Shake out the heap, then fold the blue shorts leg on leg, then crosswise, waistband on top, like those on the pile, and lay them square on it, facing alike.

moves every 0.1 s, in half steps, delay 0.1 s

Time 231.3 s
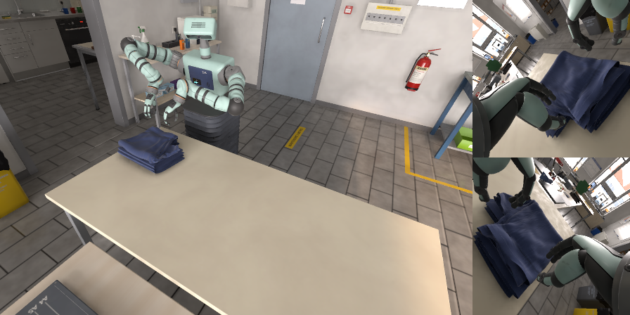C537 R392658560500600500468500405036t512515605i518564606m503564605e352584631 L425658540500600500568500574038t512486604i518435605m503435605e511630536

R502464511500508500500t501499500i500501500m500501500 L518462502500492500500t500502500i500498500m500498500
R501464513500508500500t501493500i500506500m500506500 L519462500500492500500t500507500i500493500m500493500
R500464512500508500500t500499500i500501500m500501500 L518464502500492500500t500502500i500498500m500498500
R501466513500508500500t500493500i500506500m500506500 L519466503498492499500t500507500i500493500m500493500
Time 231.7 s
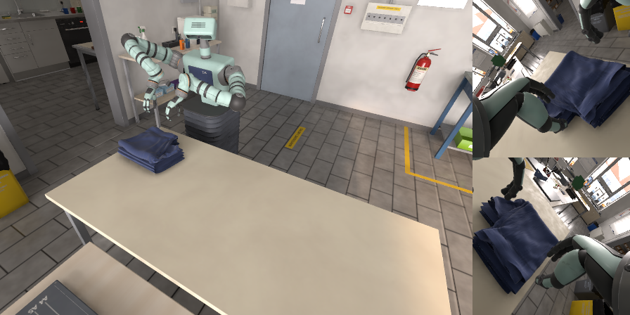C537 R392651562500600500462500408044t513511605i518568606m503568605e352580634 L429650540500600500563500578049t512491604i518430605m503430605e513623535

R501466513500508500500t500498500i500502500m500502500 L519466503499492497500t500502500i500499500m500499500
R503466514500508500500t500493500i500507500m500507500 L519464503501492498500t500507500i500494500m500494500
R503466514500508500500t500498500i500502500m500502500 L519466503500492500500t500502500i500499500m500499500
R502466516500508500500t500493500i500507500m500507500 L521468504500492500500t500507500i500493500m500493500
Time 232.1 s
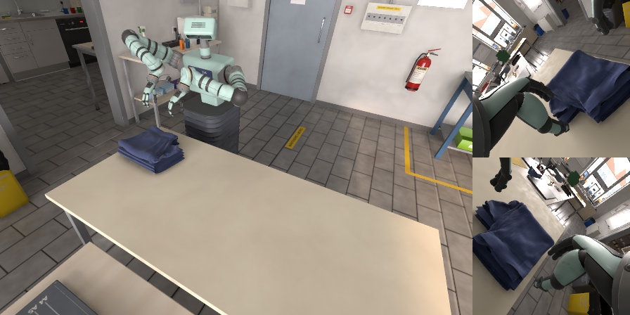C537 R393644564500600500456500410054t513506605i518573606m503573606e353575637 L433643540500600500558500581058t512496604i518425605m503425605e516615535

R502466516500508500500t500497500i500503500m500503500 L524466503500492500500t500502500i500498500m500498500
R503468518500508500500t500492500i500508500m500508500 L524466503500492500500t500507500i500493500m500493500
R503470518500508500500t500496500i500503500m500503500 L523470505500492500500t500502500i500498500m500498500
R500476514500508500500t500492500i500508500m500508500 L518474505500494500500t501507500i500493500m500493500
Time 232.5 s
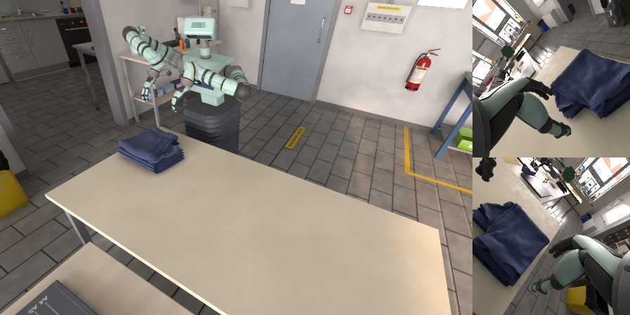C537 R393637568500600500451500413067t512499605i518579606m503579606e354571640 L438637541500600500553500585069t512502604i518419605m503420605e520609536

R501482510t500490498i500510498m500511499 L514482504500496500500t501509499i500492499m500490500
R501488506502502501500 L508490503i500492499e502500501
Rm500506500 Lt500505499e496506500
hold
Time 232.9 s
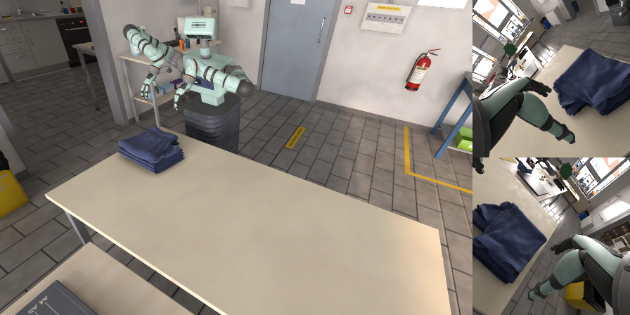C537 R393635569500600500449500414081t512490603i518586605m503589605e355570641 L440635541500600500551500586080t513510603i518412605m503411605e521607537

hold
hold
L501496503
hold
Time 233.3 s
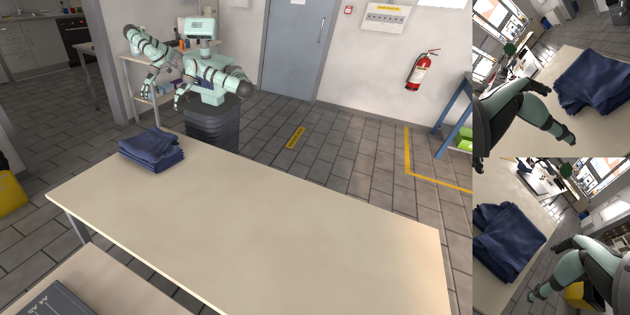C537 R393635569500600501449500414081t512490603i518586605m503590606e355570641 L440635541500600500551500586080t513511603i518412605m503410605e521607536

hold
hold
hold
hold
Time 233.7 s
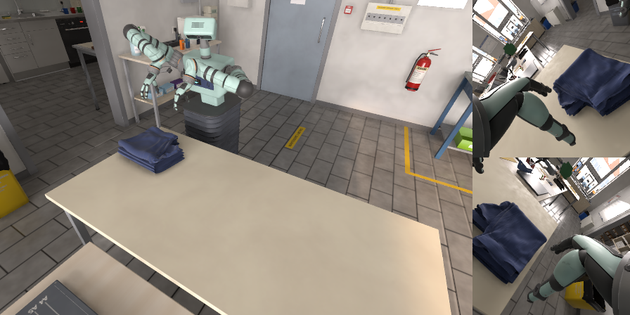C537 R393635569500600501449500414081t512490603i518586605m503590606e355570641 L440635541500600500551500586080t513511603i518412605m503410605e521607536

hold
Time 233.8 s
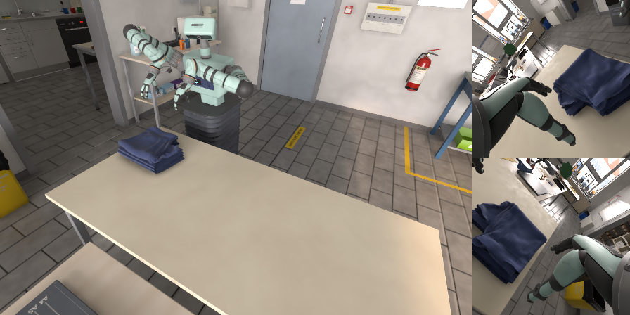C537 R393635569500600501449500414081t512490603i518586605m503590606e355570641 L440635541500600500551500586080t513511603i518412605m503410605e521607536

hold
hold
hold
hold
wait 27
done
